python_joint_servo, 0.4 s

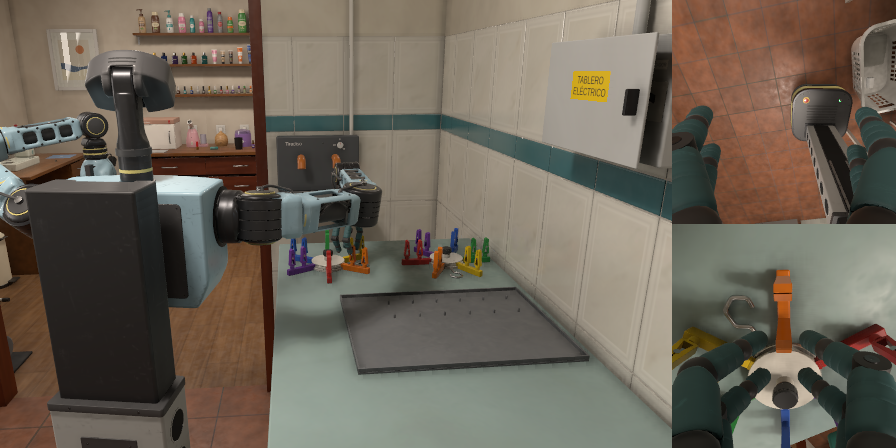R joints 83 49 -78 65 -97 93 38, 573 -370 73, 0 -1 -100, -92 39 0, 25, tips 19 -21 131, 19 20 131, -19 20 131, -19 -20 131. L joints 140 65 -120 113 114 -97 134, 407 284 225, 0 0 -100, 0 -100 0, 112, tips 19 66 131, 19 -66 131, -19 -66 131, -19 66 131. Torso joints 703. Base. Camera -914 -487 582, 95 10 -28, 10 -100 -1
right.servo_j([1.442, 0.851, -1.370, 1.138, -1.699, 1.631, 0.670])
right.gripper.move(0.025)
right.move_thumb(0.019, -0.021, 0.131)
right.move_index(0.019, 0.020, 0.131)
right.move_middle(-0.019, 0.020, 0.131)
right.move_ring(-0.019, -0.020, 0.131)
left.servo_j([2.441, 1.136, -2.098, 1.974, 1.989, -1.695, 2.341])
left.gripper.move(0.112)
left.move_thumb(0.019, 0.066, 0.131)
left.move_index(0.019, -0.066, 0.131)
left.move_middle(-0.019, -0.066, 0.131)
left.move_ring(-0.019, 0.066, 0.131)
torso.move(0.703)
base.move(0.000, 0.000, 0.000)

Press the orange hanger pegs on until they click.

right.gripper.move(0.010)
right.move_thumb(0.019, -0.014, 0.131)
right.move_index(0.019, 0.012, 0.131)
right.move_middle(-0.019, 0.013, 0.131)
right.move_ring(-0.019, -0.013, 0.131)
